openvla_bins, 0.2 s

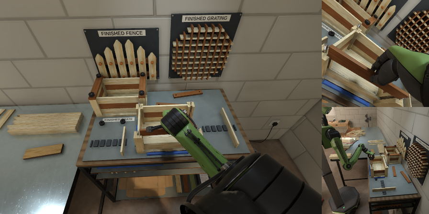R 34 96 686, 6 66 75, -5 -75 66, 5, tips 15 37 125, 24 56 126, 6 57 125, -11 43 56. Base. Head -35 47. Camera 1615, 0 -68 -73

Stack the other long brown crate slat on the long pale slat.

128 129 130 128 128 128 0 128 128 128 128 128 128 128 128 128 128 128 128 128 128 128 128 128
